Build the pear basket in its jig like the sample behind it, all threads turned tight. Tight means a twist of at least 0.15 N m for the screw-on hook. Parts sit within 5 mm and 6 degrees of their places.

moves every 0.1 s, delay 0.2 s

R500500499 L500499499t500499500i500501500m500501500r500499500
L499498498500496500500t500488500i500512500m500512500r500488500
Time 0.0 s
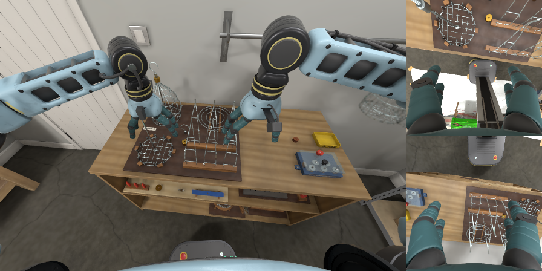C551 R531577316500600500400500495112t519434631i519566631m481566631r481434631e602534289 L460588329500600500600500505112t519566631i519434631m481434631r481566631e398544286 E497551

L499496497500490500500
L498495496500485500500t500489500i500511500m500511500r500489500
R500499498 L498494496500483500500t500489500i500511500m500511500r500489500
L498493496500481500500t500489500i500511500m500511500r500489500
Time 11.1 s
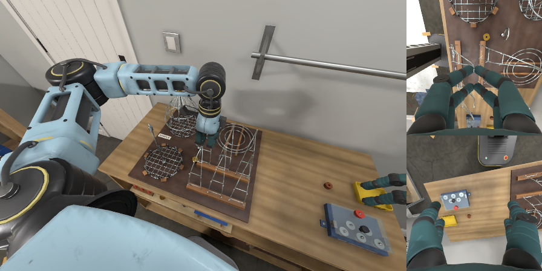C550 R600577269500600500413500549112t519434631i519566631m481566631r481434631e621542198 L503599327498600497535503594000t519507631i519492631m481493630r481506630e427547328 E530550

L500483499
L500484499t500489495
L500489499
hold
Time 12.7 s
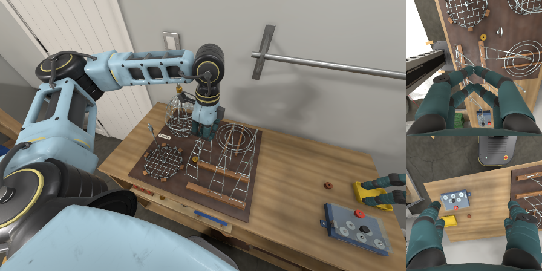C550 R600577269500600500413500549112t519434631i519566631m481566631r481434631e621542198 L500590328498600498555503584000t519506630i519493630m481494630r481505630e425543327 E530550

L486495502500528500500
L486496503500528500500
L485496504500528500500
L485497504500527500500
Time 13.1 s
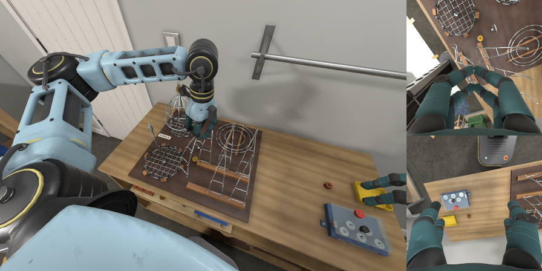C550 R600577269500600500413500549112t519434631i519566631m481566631r481434631e621542198 L496588329497600499580503559000t519506630i519493630m481494630r481505630e421544326 E530550

L484497505500528500500
L484497505500528500500
L483497506501528500500
L483497506501528499500
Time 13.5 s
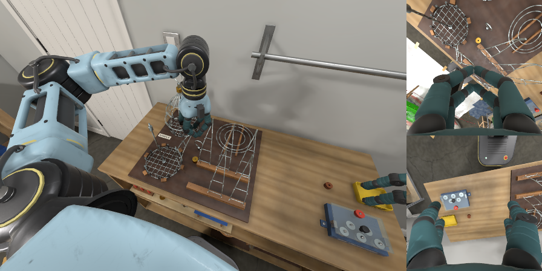C550 R600577269500600500413500549112t519434631i519566631m481566631r481434631e621542198 L491587331497600499594503534000t519506630i519493630m481494630r481505630e417545324 E530550

L482498506500528499500
L482498507500528500500
L481498508500528500500
L480498508500528500500
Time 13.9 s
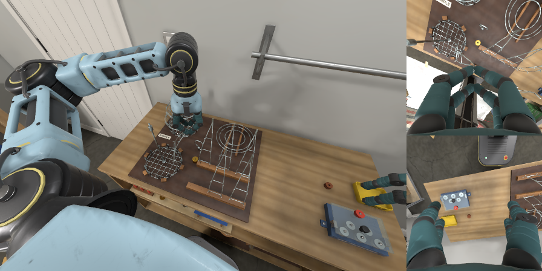C550 R600577269500600500413500549112t519434631i519566631m481566631r481434631e621542198 L485586333498600500600502498000t519506630i519493630m481494630r481505630e412546320 E530550

L480497509500528500500
L479497509500527500500
L477497510501527500500
L476498510500528500500
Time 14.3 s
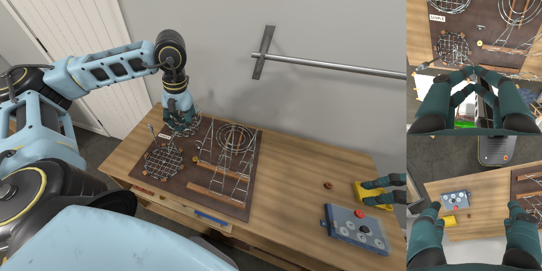C550 R600577269500600500413500549112t519434631i519566631m481566631r481434631e621542198 L479586336499600501595502470000t519506630i519493630m481494630r481505630e407547317 E530550

L474498511500528499500
L473498511500528499500
L470499511500528499500
L468499511500528500500
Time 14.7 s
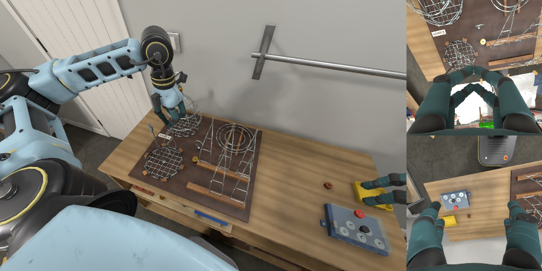C550 R600577269500600500413500549112t519434631i519566631m481566631r481434631e621542198 L470585341500600501578500438000t519506630i519493630m481494630r481505630e401548312 E530550

L466500511500528500500
L465501511500528500500
L465504511500527500500
L467505511500525500500
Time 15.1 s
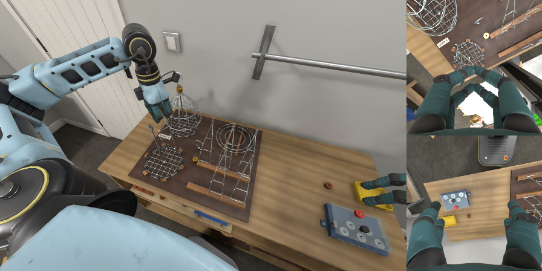C550 R600577269500600500413500549112t519434631i519566631m481566631r481434631e621542198 L461585344501600501557500418000t519506630i519493630m481494630r481505630e395548305 E530550

L471507509500522500500
L475507508500519500500
L480507506500516501500
L485506504500512501500
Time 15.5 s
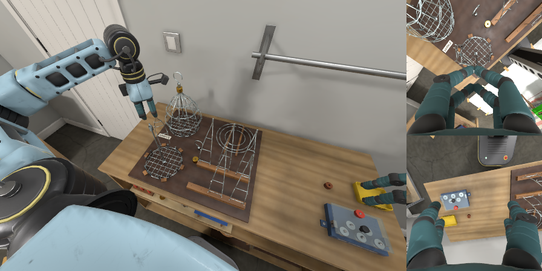C550 R600577269500600500413500549112t519434631i519566631m481566631r481434631e621542198 L449587348502600500530499404000t519506630i519493630m481494630r481505630e392549299 E530550

L490505502500508501500
L495504501
L498502500500502500500t500490495i500519489
hold
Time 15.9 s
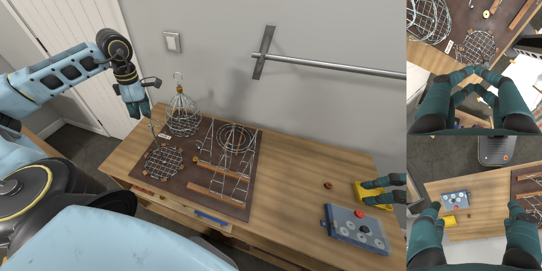C550 R600577269500600500413500549112t519434631i519566631m481566631r481434631e621542198 L445589350501600499519499402000t519506630i519493630m481494630r481505630e391549297 E530550

hold
hold
hold
L500500499501500500500
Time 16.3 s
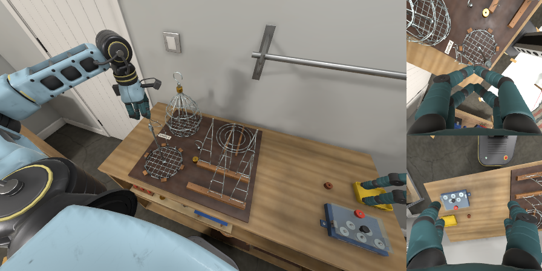C550 R600577269500600500413500549112t519434631i519566631m481566631r481434631e621542198 L445590350501600499518499402000t519506630i519493630m481494630r481505630e391549297 E530550

hold
L500501499
L500501498501501500500
hold
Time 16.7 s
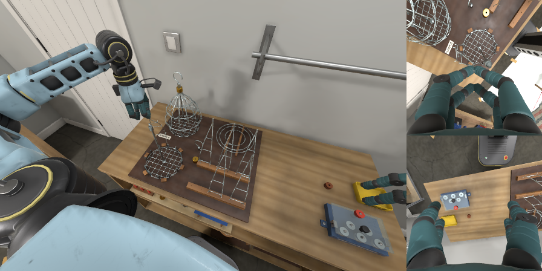C550 R600577269500600500413500549112t519434631i519566631m481566631r481434631e621542198 L445590350501600500518500402000t519506630i519493630m481494630r481505630e391549297 E530550

L501500498
L501500499501500500500
L501503499
L500505499
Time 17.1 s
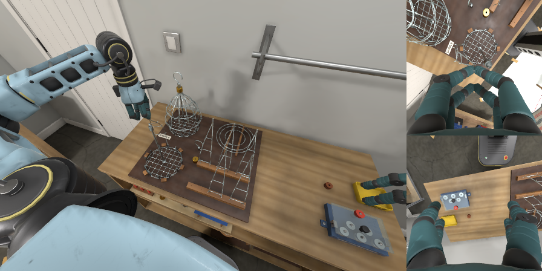C550 R600577269500600500413500549112t519434631i519566631m481566631r481434631e621542198 L445590350501600500517500401000t519506630i519493630m481494630r481505630e390549297 E530550

L500507499
L499507499
L500506499
L500505499
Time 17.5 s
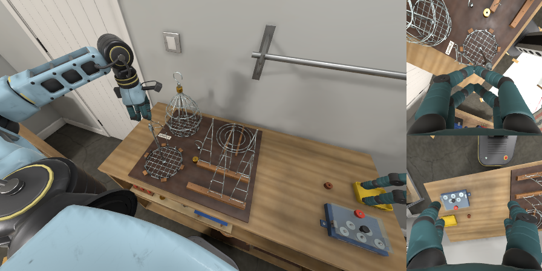C550 R600577269500600500413500549112t519434631i519566631m481566631r481434631e621542198 L445592350501600501517501401000t519506630i519493630m481494630r481505630e390549297 E530550

L500503499
hold
hold
hold
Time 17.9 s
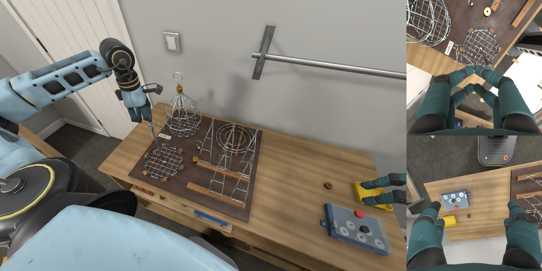C550 R600577269500600500413500549112t519434631i519566631m481566631r481434631e621542198 L445594350501600501517501401000t519506630i519493630m481494630r481505630e390549296 E530550

Lt500492497i500514493m500512494r500488494
Lt500497499i500505498m500504498r500496498
Lt500501500i500499500m500499500r500501500
Lt500503500i500497500m500497500r500503500
Lt500505500i500495500m500495500r500505500
Lt500507500i500494500m500494500r500506500
Lt500506500m500494501r500506501
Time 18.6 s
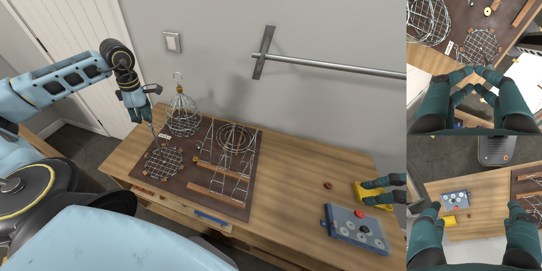C550 R600577269500600500413500549112t519434631i519566631m481566631r481434631e621542198 L445594350501600501517501401003t519509631i519490631m481491630r481508630e390549296 E530550

Lr500505501
hold
L500500499
L500500500t500501501
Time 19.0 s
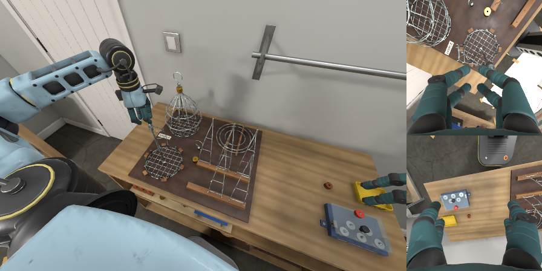C550 R600577269500600500413500549112t519434631i519566631m481566631r481434631e621542198 L445594350501600501517501401013t519515630i519485631m481486631r481514631e390549296 E530550

Lm500499500
L499499501t500501501
L499496500
L500491500
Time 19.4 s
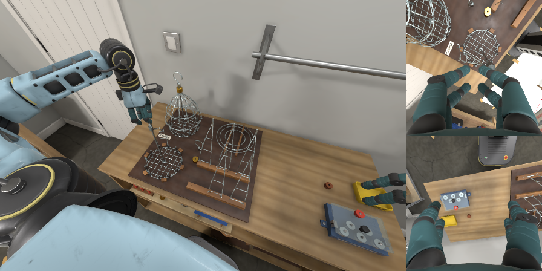C550 R600577270500600500413500549112t519434631i519566631m481566631r481434631e621542198 L445594351501600501517501401014t519515631i519485631m481485631r481514631e390549297 E530550

L500483499
L503477499500501500500t500499500
L517474501500504500500
L535476503499509500500
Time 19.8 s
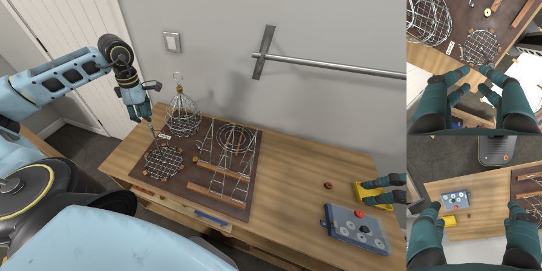C550 R600577269500600500413500549112t519434631i519566631m481566631r481434631e621542198 L445590351501600501517501401014t519516632i519485631m481485631r481515631e391549297 E530550

L554484505499513501500e532495542
L566493507499517501500e540492546
L572502507499518501500e546491546
Re499497499 L574507507499519500500
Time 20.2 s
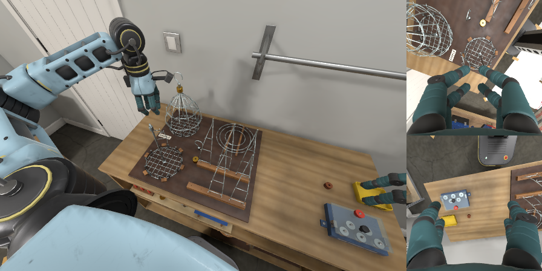C550 R600578270500600500413500549112t519434631i519566631m481566631r481434631e621542198 L463584353500600499501499400014t519515631i519485631m481485631r481515631e399548310 E530550

L574510506499518500500
L572512506499518499500
L567514506499517499500
L560513506499516499500
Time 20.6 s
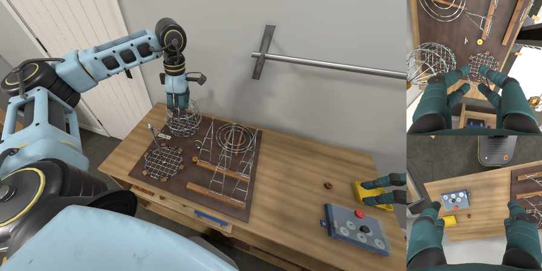C550 R600577269500600500413500549112t519434631i519566631m481566631r481434631e621541198 L484586355499600498483498402014t519515631i519485631m481485631r481515631e417545324 E530550

L547511504500512500500
L533508502500508499500
L517504500501505499500
L506501500
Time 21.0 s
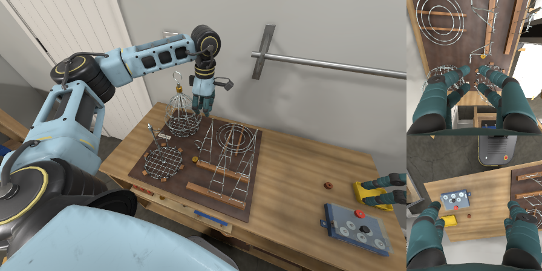C550 R600577269500600500413500549112t519434631i519566631m481566631r481434631e620541198 L503591357498600496467496406014t519515631i519485631m481485631r481515631e432546330 E530550

L500500500
hold
hold
hold
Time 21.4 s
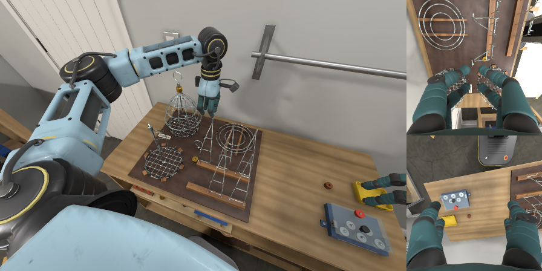C550 R600577269500600500413500549112t519434631i519566631m481566631r481434631e621541198 L504591358499600497465497406014t519515631i519485631m481485631r481515631e434546330 E530550

L499504499
L499508499500499500500
L498516499
L498520500
L498521499
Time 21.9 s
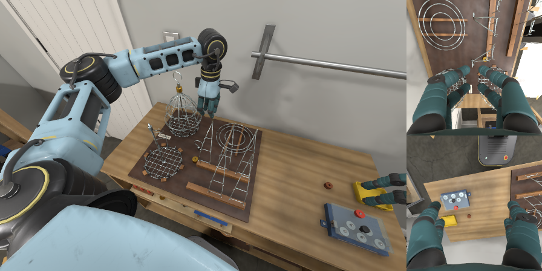C550 R600577269500600500413500549112t519434631i519566631m481566631r481434631e620541198 L504592358499600497466497406014t519515631i519485631m481485631r481515631e434547330 E530550

L499516499
L499510499
hold
hold
